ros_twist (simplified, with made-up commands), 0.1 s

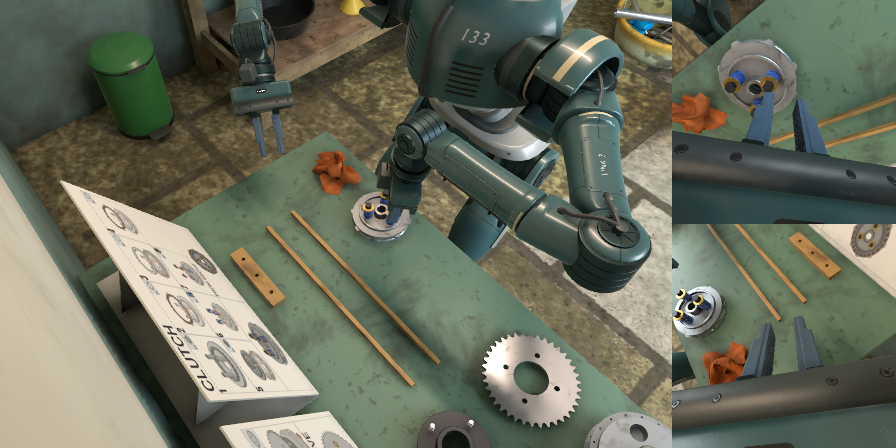R 417 -129 122, 33 69 -65, 90 -44 -1, 22. L 320 109 91, 4 -13 -99, 71 70 -6, 22. Base. Camera 788 506 889, -37 -45 -81, -77 64 0

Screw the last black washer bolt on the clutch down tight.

right_twist: {linear: {x: 0.000, y: 0.000, z: 0.000}, angular: {x: 0.00, y: 0.00, z: 0.00}}
right_gripper: {position: 0.022}
left_twist: {linear: {x: 0.071, y: 0.067, z: 0.043}, angular: {x: -0.57, y: 0.15, z: 1.83}}
left_gripper: {position: 0.022}
cmd_vel: {linear: {x: 0.000, y: 0.000}, angular: {z: 0.00}}
